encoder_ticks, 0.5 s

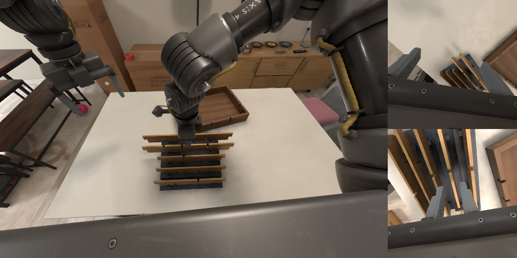R joints 123 -2 -110 121 -55 18 125, 370 -8 134, 0 0 -100, 100 -5 0, 27. L joints 146 30 -126 119 -64 39 -151, 440 240 276, 0 0 -100, 60 -80 0, 110. Torso joints 669. Base. Camera 123 -7 536, 59 -5 -80, -9 -100 0
3452,2027,792,3424,1423,2255,3473,27,3705,2390,614,3398,1318,2490,334,110,669,0,0,2048

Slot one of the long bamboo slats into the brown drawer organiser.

3433,2023,779,3424,1423,2233,3470,27,3704,2390,613,3397,1318,2490,333,110,669,0,0,2048
